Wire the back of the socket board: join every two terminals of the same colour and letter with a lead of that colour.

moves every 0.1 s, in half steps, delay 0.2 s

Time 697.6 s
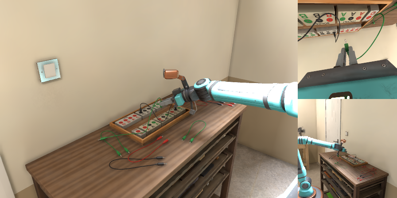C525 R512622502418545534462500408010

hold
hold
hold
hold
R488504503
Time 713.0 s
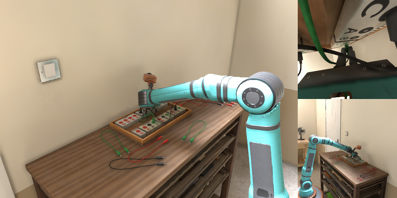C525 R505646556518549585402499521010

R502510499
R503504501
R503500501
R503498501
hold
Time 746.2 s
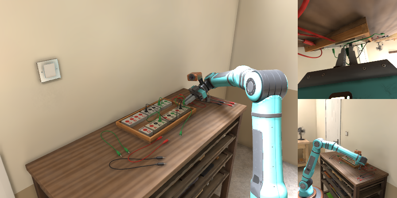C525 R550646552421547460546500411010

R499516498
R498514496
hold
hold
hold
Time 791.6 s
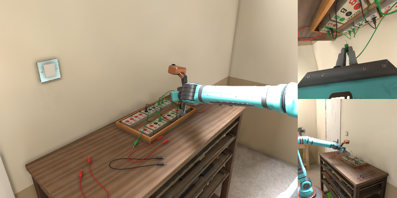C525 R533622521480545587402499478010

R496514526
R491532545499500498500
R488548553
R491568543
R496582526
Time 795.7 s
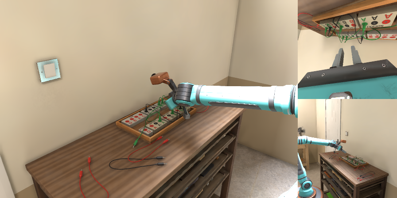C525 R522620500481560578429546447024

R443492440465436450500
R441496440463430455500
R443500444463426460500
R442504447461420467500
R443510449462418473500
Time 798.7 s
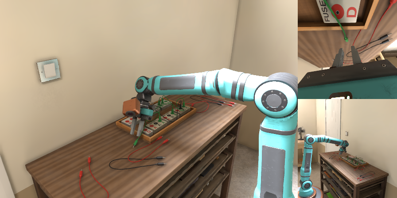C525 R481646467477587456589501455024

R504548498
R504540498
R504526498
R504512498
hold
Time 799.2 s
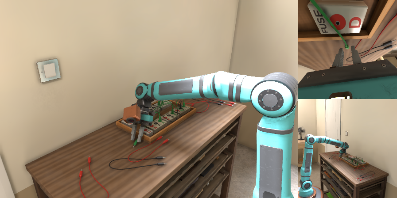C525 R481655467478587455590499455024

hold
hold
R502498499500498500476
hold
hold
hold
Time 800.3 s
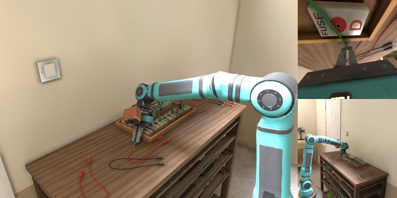C525 R482651468476587457589502455010

R540346548505540507500
R546338556501554502500
R549340562492566497500
R551344563486576493500
R555350566479582492500
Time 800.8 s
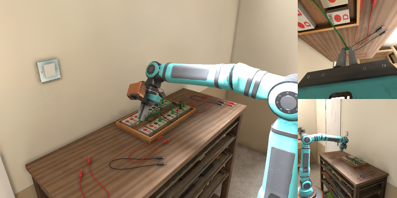C525 R490619478461587468568504427010

R556358567476586489500
R554368568471588489500
R554378568468588488500
R555388570465588489500
R557396571463586490500
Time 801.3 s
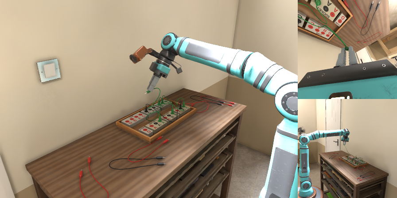C525 R501591493452585479511482402010

R557406576462586488500
R555416581462584488500
R550430590460584489500
R543446599458582488500
R536476607453580488500
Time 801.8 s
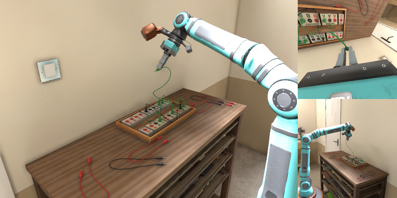C525 R512572510448584486451458424010

R531506611450578485500
R527534608446576482500
R528552604445574478500
R528566599444572476500
R530574598444570476500
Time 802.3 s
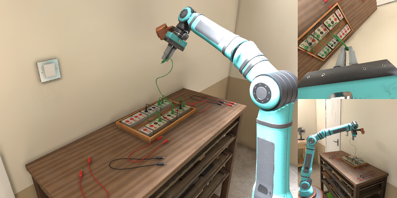C525 R518575531450585484419447475010

R531584600443570475500
R534592603443568475500
R535600609444566472500
R536608613447564473500
R537612615451556473500
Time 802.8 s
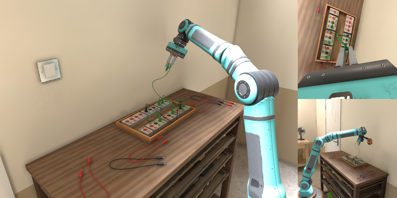C525 R525595556455584471416470544010

R538614612457548477500
R535604600466534482500
R528590584477524488500
R518566556486514493500
R512546532491508495500
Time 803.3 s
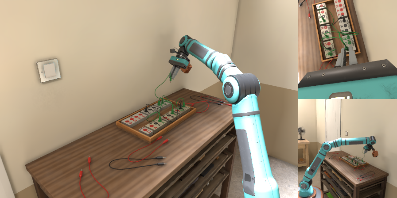C525 R532618578456581462431497572010

R506524513
R502510504
hold
hold
hold
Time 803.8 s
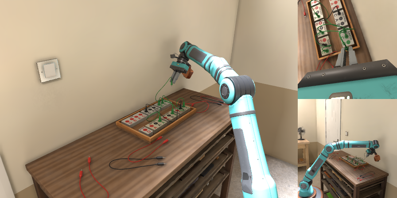C525 R534623581457581460432500574010

hold
hold
R496496495
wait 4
R489502485
R475510474
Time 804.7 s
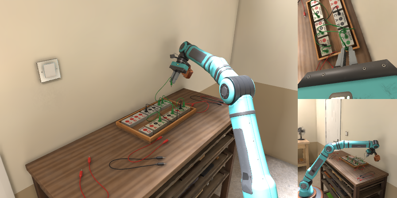C525 R533623581457581460432500574010

R459526457502500499500
R450542450
R457564456
R472580471
R488578488
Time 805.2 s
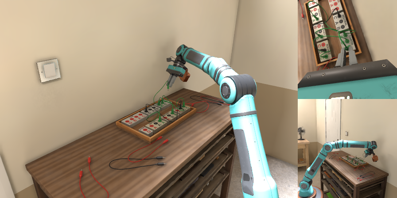C525 R525631573457581461432500574010

R498562494
R498540496
R500526496
R499518498
R499516498
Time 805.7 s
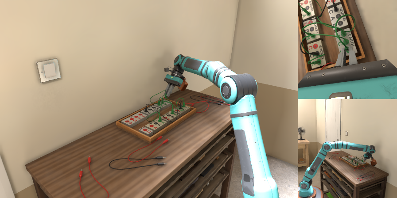C525 R524643572457581461432500574010

R499518498
R501520497
R500524496
R500526496
R500524496
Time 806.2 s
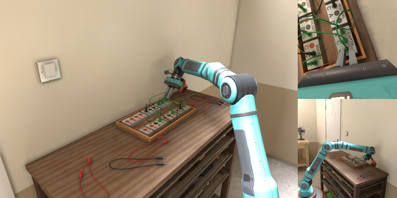C525 R524646572456581461433499574010

R498520496
R498508496
R498502496
R498498496
R500496496
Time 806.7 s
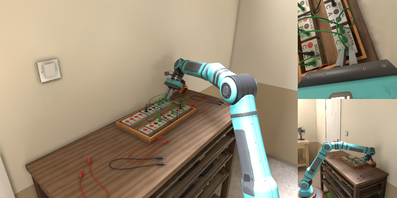C525 R524648572456581461433499574010

hold
hold
R500496496501500497511
hold
hold
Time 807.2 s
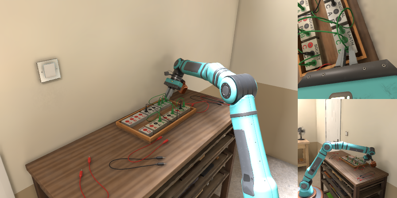C525 R524647572457582461433500574021

R499496498500500500500
R503486503504500500500
R513466510511498500500
R525440517528492494500
R538414527548480486500
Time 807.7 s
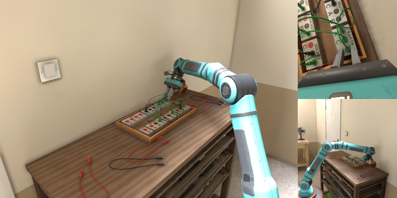C525 R525646573458582463432498574021

R555424522563466475500
R579464507564454461500
R590518496552452453500
R585556494535456454500
R565570498519466463500
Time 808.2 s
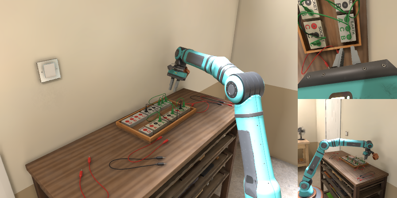C525 R539637576484598492413490549021

R538562501507478477500
R517542499
R506520498500496496500
hold
hold
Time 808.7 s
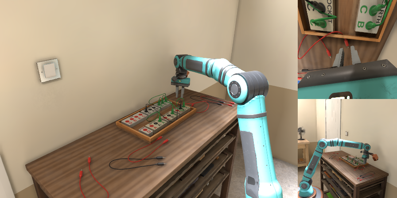C525 R546647577498600496407499537021

R498498496
hold
R498500496
R498514496
R498530496499498498500
R498546494501496497500
R498552494
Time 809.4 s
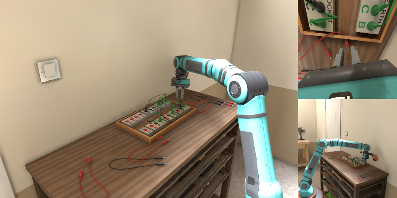C525 R546650576498600496407500537021

R498546494502496499500
R498532496
R498516496
hold
hold
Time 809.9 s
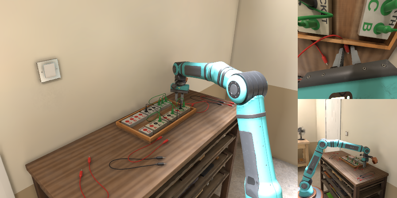C525 R545659576499600496406501535021

hold
R499498498500500500478
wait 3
R501496497
hold
hold
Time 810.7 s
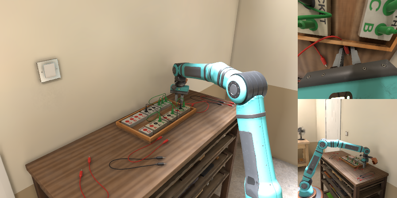C525 R545659576499600496406501535011

hold
hold
R499494498
R499490498
R499486498
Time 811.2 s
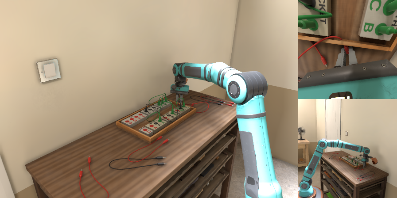C525 R545659576499600496406501535010

R499482498
R501482497
R501482497
R501484497
R499482498
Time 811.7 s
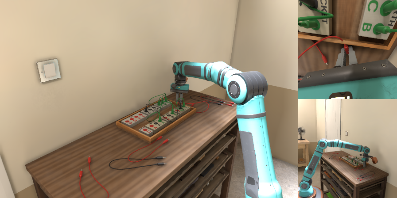C525 R545656576499600496406501535010

R499482498
R499482498
R499482498
R499482498
R499486498
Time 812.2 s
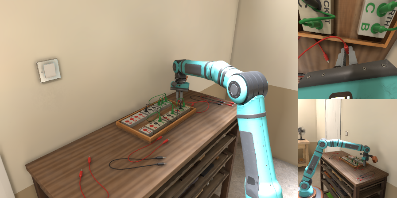C525 R545653576499600496406501535010

hold
hold
R500496496
hold
hold
R505476496504500500500
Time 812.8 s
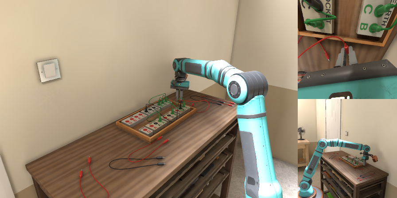C525 R545652576499600496406501535010

R512452493508498503500
R534412483513492505500
R557384471517486508500
R582370458520476506500
R597370447520466506500
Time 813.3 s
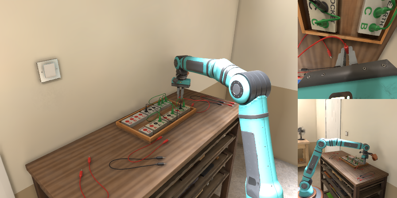C525 R548643575497600501405497532010

R605380437521454504500
R610390428520444502500
R615398417523434497500
R616406410524428494500
R615412404525422491500
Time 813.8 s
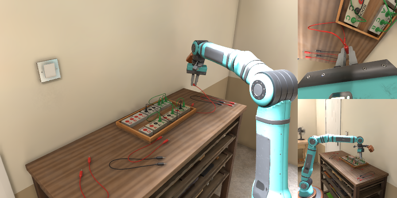C525 R570618563491599514400490501010

R615420400525418487500
R615426393526416484500
R615432389529416481500
R612442381529418476500
R610450378527420473500
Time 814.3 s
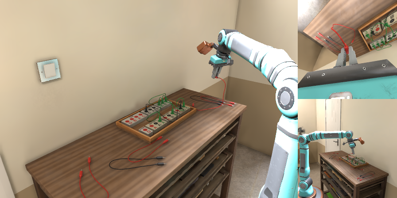C525 R594600542486596526416503445010

R608458372527424471500
R606464367526430469500
R598472359525436467500
R580482354522442466500
R536502353519442468500
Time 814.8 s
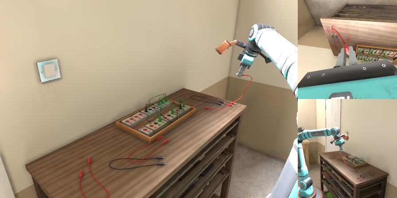C525 R618591516486591538462530413010

R485522360515438469500
R424546391509430476500
R382564425501424482500
R359580461492428491500
R350590482485434496500
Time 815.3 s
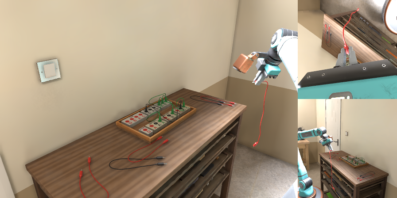C525 R615596487485589543517545412010

R351598499478444501500
R355604507475452502500
R360608513472458501500
R363610516471460498500
R366614517470464496500
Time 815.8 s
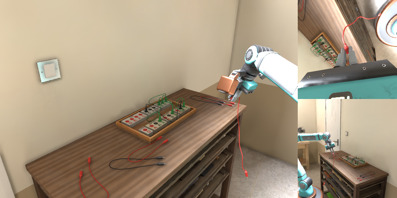C525 R585616486474594522553533422010

R370616517471466493500
R376622517470470491500
R386624515470474491500
R407618512472480490500
R430606509474486491500
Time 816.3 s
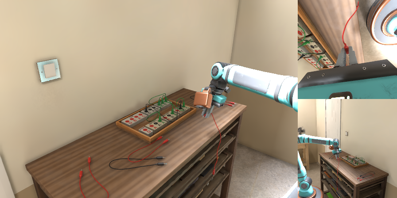C525 R558641489477597495572513432010

R457580506481492491500
R477556501487496495500
R491528500492498497500
R499512498
hold
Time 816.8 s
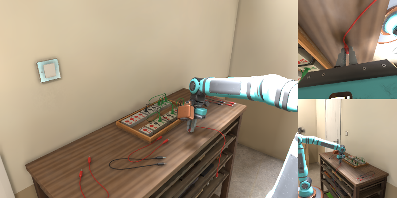C525 R549657491483597481577501436010

hold
hold
hold
hold
hold
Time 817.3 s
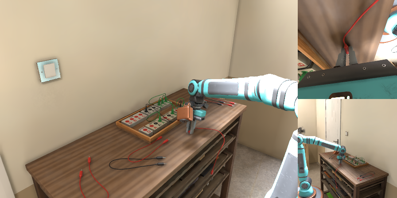C525 R549658491484597480577500437010

R502498499
hold
hold
R500498500
hold
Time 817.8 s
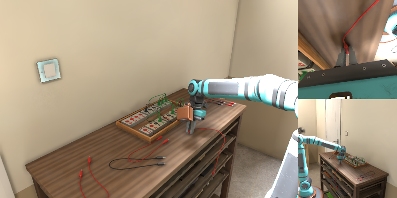C525 R549658491484597480577500437010

hold
hold
hold
hold
hold
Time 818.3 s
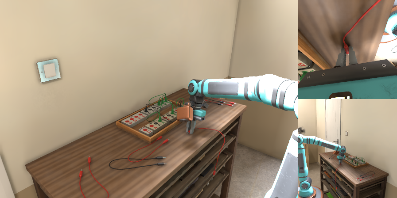C525 R549658491484597480577500437010

hold
hold
hold
hold
hold
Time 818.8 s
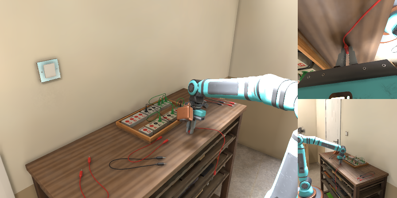C525 R549658491484597480577500437010

R501496497
R504486498503500501500
R507470497506502504500
R517442495511504506500
R531418491514504507500
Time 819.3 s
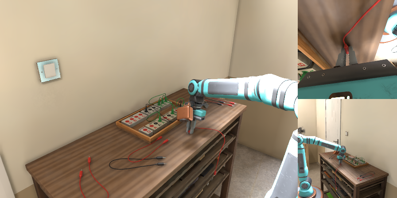C525 R549658491484597480577500437010

R547400488514506507500
R557392486513508505500
R565388485511510504500
R570388485508508503500
R570388485506508504500
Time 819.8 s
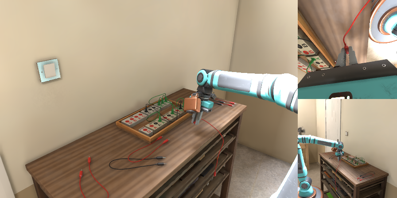C525 R558637489478597491574511433010

R568388486503506503500
R566386486503506501500
R562382488502506499500
R559382490
R555380491502504499500
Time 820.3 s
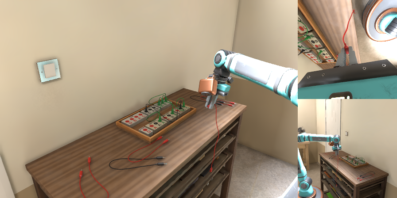C525 R573613486475597495570514430010

R553378492502504499500
R551376493502504499500
R549376496504504498500
R545376498506504499500
R542376501511504500500
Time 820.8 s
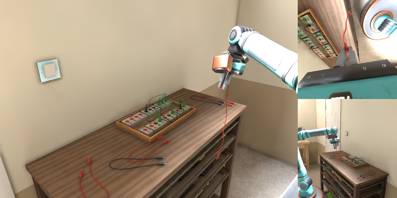C525 R583590485475597497568515428010

R540374502513506499500
R537372506517506499500
R534372507520506500500
R528372514522506501500
R525372522527506501500
